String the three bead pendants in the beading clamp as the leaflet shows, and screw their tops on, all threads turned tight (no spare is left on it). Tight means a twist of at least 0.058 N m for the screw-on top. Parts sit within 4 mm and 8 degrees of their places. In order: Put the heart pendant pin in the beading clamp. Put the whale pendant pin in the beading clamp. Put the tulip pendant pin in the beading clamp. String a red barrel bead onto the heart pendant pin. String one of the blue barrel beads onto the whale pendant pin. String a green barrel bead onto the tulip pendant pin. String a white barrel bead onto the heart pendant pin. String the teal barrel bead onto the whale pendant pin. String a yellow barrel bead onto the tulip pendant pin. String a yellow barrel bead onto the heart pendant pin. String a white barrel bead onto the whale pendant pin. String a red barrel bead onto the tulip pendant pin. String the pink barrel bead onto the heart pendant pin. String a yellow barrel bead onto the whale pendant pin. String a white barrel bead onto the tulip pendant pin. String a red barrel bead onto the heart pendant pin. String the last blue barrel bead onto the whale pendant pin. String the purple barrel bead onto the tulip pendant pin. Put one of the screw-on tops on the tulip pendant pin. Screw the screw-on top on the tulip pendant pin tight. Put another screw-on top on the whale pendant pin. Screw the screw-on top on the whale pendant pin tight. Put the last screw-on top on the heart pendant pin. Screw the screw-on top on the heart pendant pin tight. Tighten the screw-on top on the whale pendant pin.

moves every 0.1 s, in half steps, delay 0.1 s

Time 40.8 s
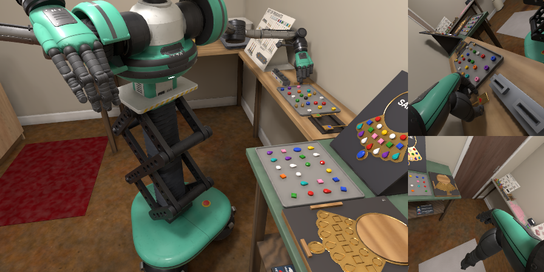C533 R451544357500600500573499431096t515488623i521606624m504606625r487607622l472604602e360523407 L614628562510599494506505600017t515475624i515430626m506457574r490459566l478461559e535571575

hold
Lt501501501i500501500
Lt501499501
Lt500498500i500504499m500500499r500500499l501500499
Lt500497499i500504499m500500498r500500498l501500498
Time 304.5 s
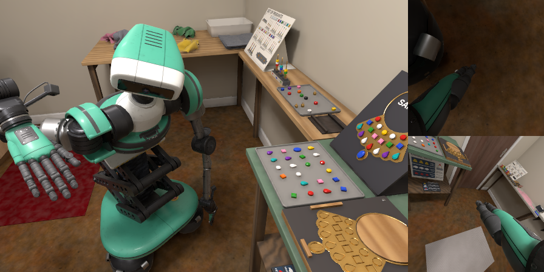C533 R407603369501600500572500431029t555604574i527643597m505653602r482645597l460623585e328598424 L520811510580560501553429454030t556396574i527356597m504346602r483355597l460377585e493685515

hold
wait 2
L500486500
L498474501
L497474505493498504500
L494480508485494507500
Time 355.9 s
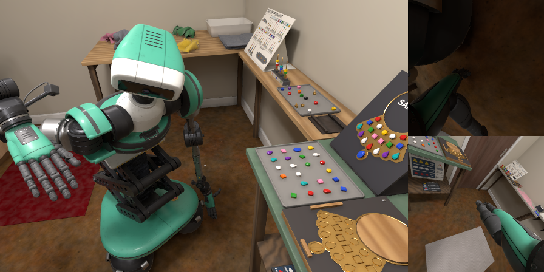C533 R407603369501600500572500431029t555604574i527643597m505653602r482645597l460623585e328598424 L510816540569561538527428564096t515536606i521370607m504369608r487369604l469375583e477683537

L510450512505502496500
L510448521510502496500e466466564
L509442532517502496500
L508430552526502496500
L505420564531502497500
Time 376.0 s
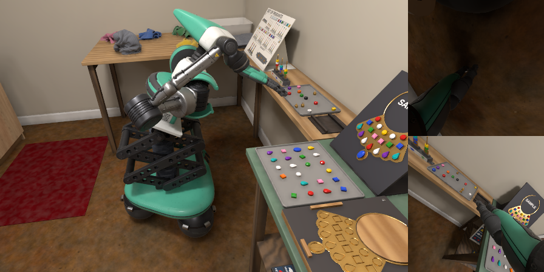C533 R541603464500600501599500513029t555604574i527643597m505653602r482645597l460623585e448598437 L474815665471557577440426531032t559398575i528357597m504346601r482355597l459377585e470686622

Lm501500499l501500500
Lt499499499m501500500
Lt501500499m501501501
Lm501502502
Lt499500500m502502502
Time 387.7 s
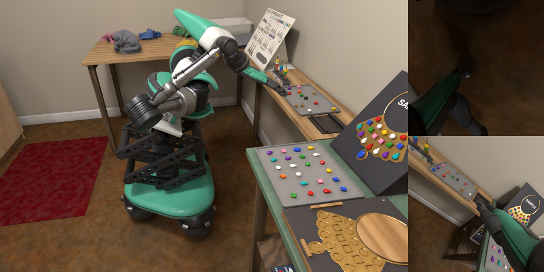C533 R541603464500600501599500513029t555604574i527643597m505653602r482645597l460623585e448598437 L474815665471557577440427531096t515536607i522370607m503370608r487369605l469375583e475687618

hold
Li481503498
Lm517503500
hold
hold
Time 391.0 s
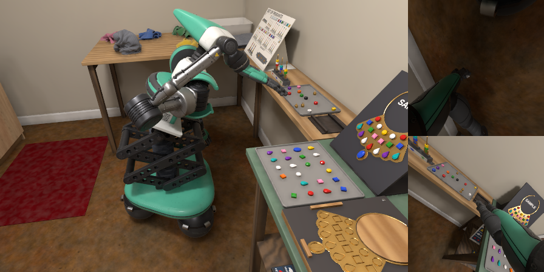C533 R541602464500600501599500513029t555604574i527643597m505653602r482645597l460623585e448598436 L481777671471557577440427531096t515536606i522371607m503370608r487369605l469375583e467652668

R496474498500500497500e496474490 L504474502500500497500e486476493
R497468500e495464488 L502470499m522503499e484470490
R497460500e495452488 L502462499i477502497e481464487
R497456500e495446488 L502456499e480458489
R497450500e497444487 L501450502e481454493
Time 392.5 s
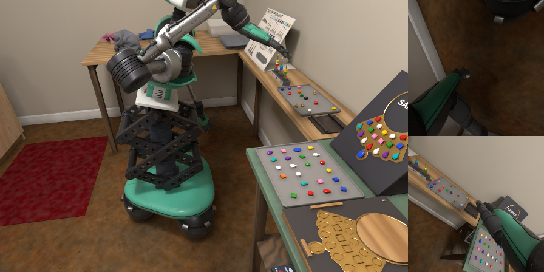C533 R540569464501600501599499513029t555604574i527643597m505653602r482645597l460623585e446558428 L482744671471557577439427531096t515536606i522371607m503370608r487369605l469375583e455621661

R500458500e498452491 L499458498e489460491
R500460500e496454493 L499460498e491462489
R500462500e496454493 L500462500e490464488
R500460500e499454493 L500458500m521504499e489462491
R500460500e499454493 L499458498e491460492
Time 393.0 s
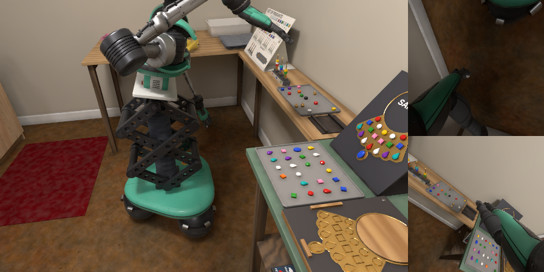C533 R540558464501600501599499513029t555604574i527643597m505653602r482645597l460623585e446545425 L482733671471557577439427531096t515536606i522371607m503370608r487369605l469375583e452610658

R500460500e499454493 L498460501e492462491
R500460500e499454493 L498462501e492464488
R501458502e500454494 L499460498e491462489
R501460502e500456494 L499460498i478502497e491462489
R500460500e500456494 L500460500e491462492
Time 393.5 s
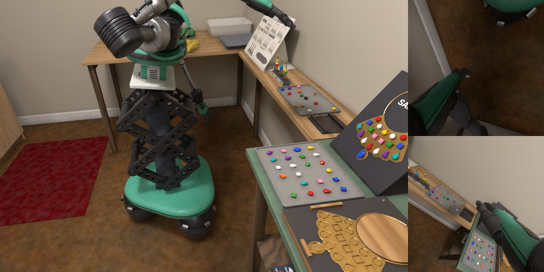C533 R540547464501600501599499513029t555604574i527643597m505653602r482645597l460623585e447533424 L482722671471557577439427531096t515536606i522370607m503370608r487369605l469375583e450600655

R502458499e503456495 L500458500e490460495
R502462499e503458495 L499460498e492462494
R500462500e502458496 L498460501e492464491
R501458502e503456495 L498458501e491462492
R501460502e502456496 L499460498e492462491
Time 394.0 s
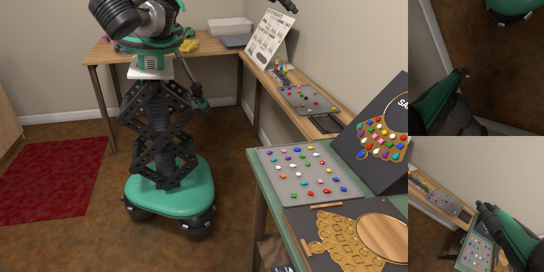C533 R540536464501600501599499513029t555604574i527643597m505653602r482645597l460623585e447521422 L482711671471557577439427531096t515536606i522370607m503370608r487369605l469375583e447589654

R500460500e502456496 L499460498e492462491
R500458500e502456496 L499458498m522504500e493462492
R502458499498500501500e503456497 L498458501e492460494
R502460499e503456497 L498460501e492462494
R501460502e503458497 L497460500e492464494
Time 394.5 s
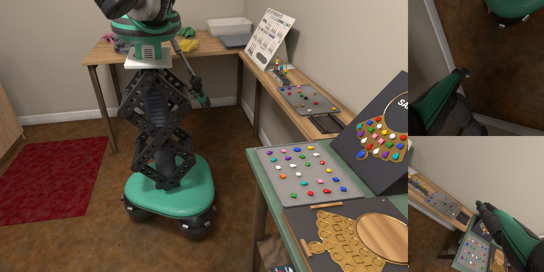C533 R540525464500600500599500513029t555604574i527643597m505653602r482645597l460623585e448509421 L481700671471557577439427531096t515536606i522370607m503369608r487369605l469375583e445579652

R501464502e499458498 L499462498e494466490
R500470500e493456498 L499470498e497470481
R500478500e493462501 L497478500e498478483
R500486500e496476501 L499484498e495488491
Re500490500 L500492500e493496498
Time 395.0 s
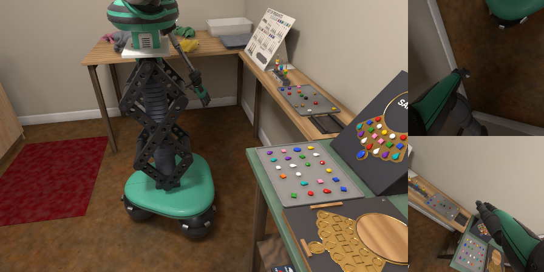C533 R541518464500600500599500513029t555604574i527643597m505653602r482645597l460623585e447499421 L481693671471557577439427531096t515536606i522370607m503369608r487369605l469375583e444572648

L500496500501500502500m521505500e496500501
R501496502
hold
L501498502
R499498498
L502498496497500500500
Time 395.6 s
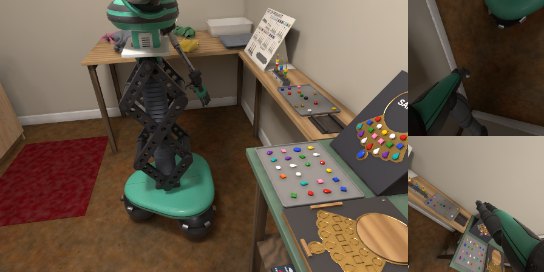C533 R541517464500600500599500513029t555604574i527643597m505653602r482645597l460623585e447499421 L481692671471556577440426531096t515536606i522370607m503369608r487369605l469375583e444572648

L504502480492500497500i478503498
L509506452483500493500e485502498
L517506419474500488500e476504494
L526498393466500482500m521505500e469502495
L538486377458498476500i478503497e461502494
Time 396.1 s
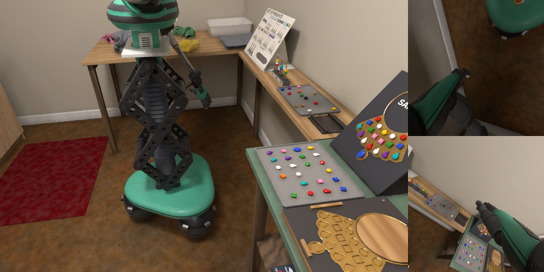C533 R541517464500600500599500513029t555604574i527643597m505653602r482645597l460623585e447499421 L484694657475569568435436541096t515536606i522370608m503370608r487369605l469375583e439572647

L552468365452496470500e454502493
L568442364449496462500e448498492
L580412375451496455500e441494493
L590380393453494448500e437490491
L595350417454492442500i478502497m522504500e434488491
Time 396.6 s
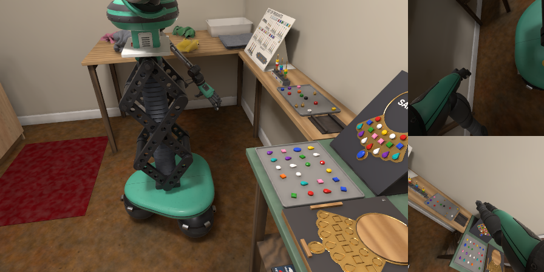C533 R541517464500600500599500513029t555604574i527643597m505653602r482645597l460623585e447499421 L502680621503595530420485558096t515536606i522371607m503370608r487369605l469375583e424571645

L598320439453486437500i478502496e434484488
L596290451445478434500i478501496m522503500e435484483
L587258466433470429500
L569238491423466427500
L542236521423466427500e442486463
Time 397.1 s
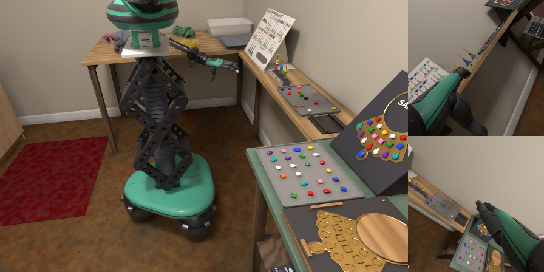C533 R541517464500600500599500513029t555604574i527643597m505653602r482645597l460623585e447499421 L529623605559580488425560529096t515536606i522370607m503369609r487369605l469375583e406567639

L512252548430468431500m521505499e449484465
L489282560441472438500e454484468
L473318561453476446500e462486472
L467358553463482455500e471488475
L470400539475488466500i478503497e479492481
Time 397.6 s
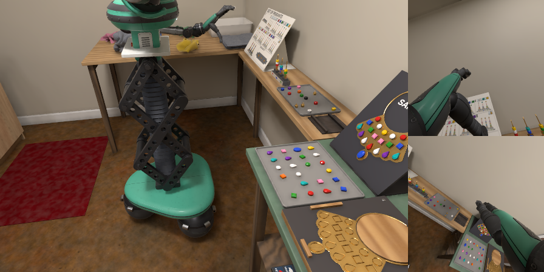C533 R541517464500600500599500513029t555604574i527643597m505653602r482645597l460623585e447499421 L529562617595524478470591472096t515536606i522370607m503370608r487369605l469375583e394562632

L480442523486492481500e490496488
L492476509492496491500
L500494503i477503498
L501498502
hold
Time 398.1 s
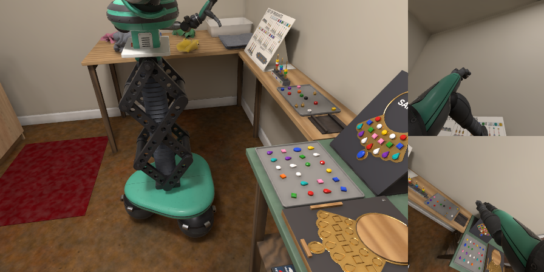C533 R541517464500600500599500513029t555604574i527643597m505653602r482645597l460623585e447499421 L526551622598509480484591462096t515536606i522370607m503370608r487369605l469375583e393562630

hold
hold
B501498496
Lm522503499 B503494488
Li478504497 B505490478
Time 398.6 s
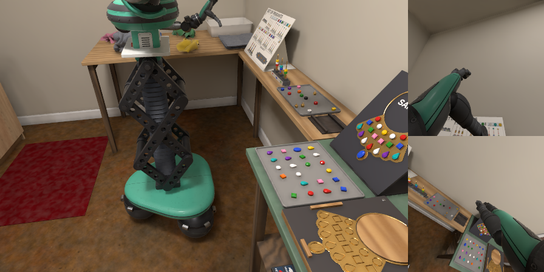C533 R540517462501600500599499511029t555604574i527643597m505653602r482645597l460623585e446499420 L527551620597509479483591462096t515536606i522370607m503370608r487369605l469375583e395562630

B507486468
B509481458
B511476450
Lm522502499 B512473442
B513470435
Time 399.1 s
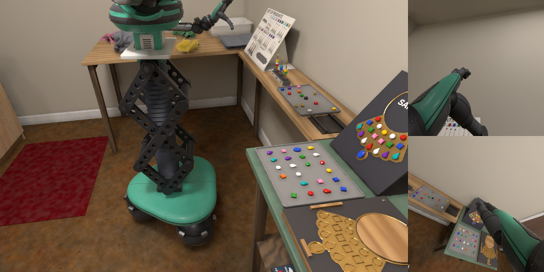C533 R531517436500600500600500495029t555604574i527643597m505653602r482645597l460623585e431499411 L545551594592509463477591465096t515536606i522370606m503370608r487369605l469375583e415562626

Li478504499m522502499 B514467430
Lm522502499 B515465425
Lm522502499 B515463422
B516462420
B516462420
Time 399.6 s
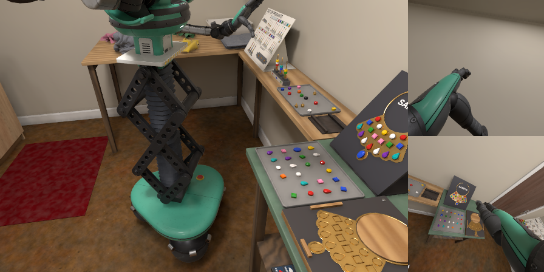C533 R505517397501600500594500467029t555604574i527643597m505653602r482645597l460623585e402499401 L563551545578509438468591473096t515536606i522370607m503370609r487369605l469375583e448562612

B516463421
Li478505499m522502498 B515464423
B514466427
B514468432
B513471438
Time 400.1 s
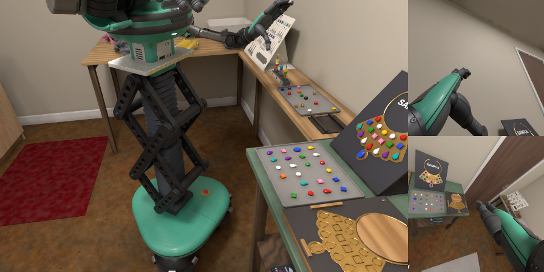C533 R470517367501600500581500442029t555604574i527643597m505653602r482645597l460623585e372499400 L567551493558509419462591483096t515536606i522370607m503370609r487369605l469375583e476562590

B511475445
Li478506499 B510479453
B508483462
B506487472
Lm522501497 B504491482
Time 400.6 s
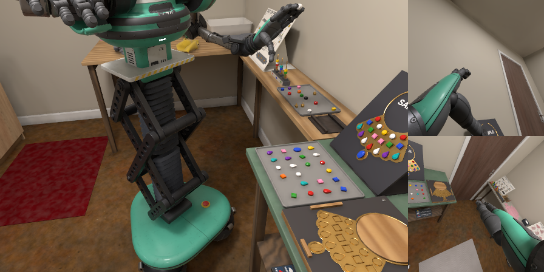C533 R446518355501600500570500429029t555604574i527643597m505653602r482645597l460623585e355499403 L562551463544509411460591490096t515536606i522370607m503370609r487369605l469375583e488562574

hold
Lm522500497
Li478506500
hold
hold
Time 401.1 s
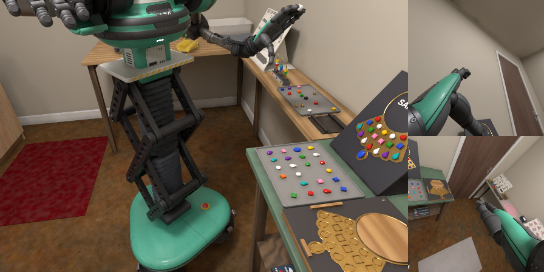C533 R444517355501600500570499428029t555604574i527643597m505653602r482645597l460623585e354499404 L562551461543509410459591490096t515536606i522370607m503370608r487369605l469375583e489562572

hold
hold
hold
R501498502 Li478507500
hold
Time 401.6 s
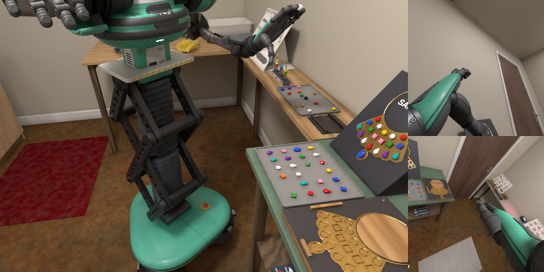C533 R444517354501600500570499428029t555604574i527643597m505653602r482645597l460623585e354499403 L562551461543509410460591490096t515536606i522369607m503370608r487369605l469375583e489562572

hold
L506508516511502504500m522500497
L512516535525504507500
L512520545532504509500i478507500
L515522548535504510500
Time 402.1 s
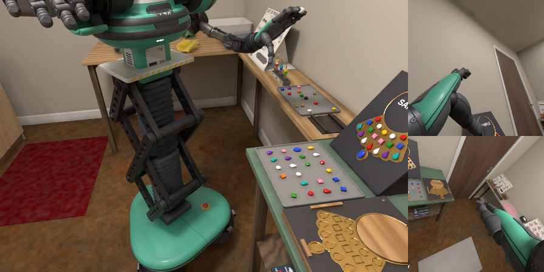C533 R444517354501600500570500428029t555604574i527643597m505653602r482645597l460623585e354499403 L563554467540525412455589505096t515536606i522370607m503370608r487369605l469375583e488552579

L514520544531504508500i478508501e494436532
L510518536528504508500e475462514
L509516532525504507500m522499498e459490499
L509516529524502506500m522499497e457504493
L509514529521502506500e468502494
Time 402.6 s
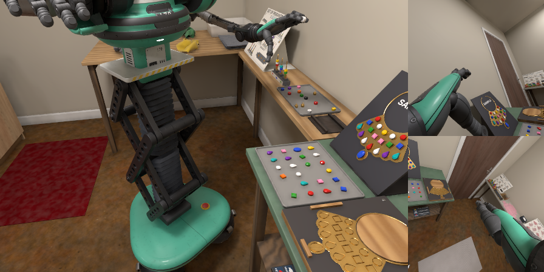C533 R444517354501600500570500428029t555604574i527643597m505653602r482645597l460623585e354499403 L566561477534550420450581530096t515536606i522370607m503370609r487369605l469375583e482543583

L510512526518502506500e478500496
L510516526519502507500e479504494
L510516526519504507500e485506495
L509518529522504507500e493500498
L510520533526504509500e498496501
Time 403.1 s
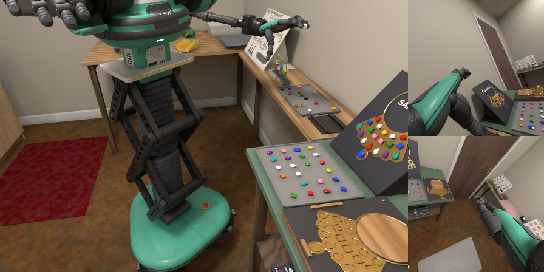C533 R444517354501600500570500428029t555604574i527643597m505653602r482645597l460623585e354500403 L569565485529565430447572545096t515536606i522370607m503370609r487369605l469375583e477544581

L513522539530504511500i478508500m522499496e503494503
L517526547535504510500e511490506
L518528548538504510500e518490508
L518528548539504511500e525490510
R500500500 L518526548536504511500e526492509
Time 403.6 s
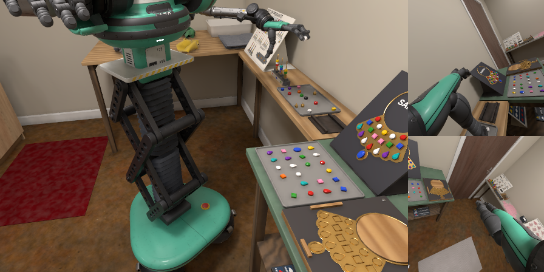C533 R444517354501600500570499428029t555604574i527643597m505653602r482645597l460623585e354499403 L573572498520586454443549567096t515536606i522370607m503370608r487369605l469375583e481542583

L518528548536504511500m522498497e528502505
L517528547538504510500e528514499
L517528547538504510500e534516497
L517528547538506510500e536520495
L517528547538506510500m521501497e539522493
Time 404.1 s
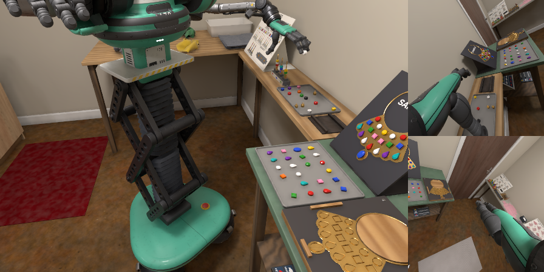C533 R444517354501600500570499428029t555604574i527643597m505653602r482645597l460623585e354499404 L577581512509598485443517580096t515536606i521372607m504367608r487369605l469375583e489545583

L517528547538504510500e537522491
L518528545536504511500i487500498m517507500e542520490
L518528545536506511500i505493497m494504503e543520489
L515530545538506510500i509493496m488503504e542518487
L514534541538506510500i510494497m487503504e541518486
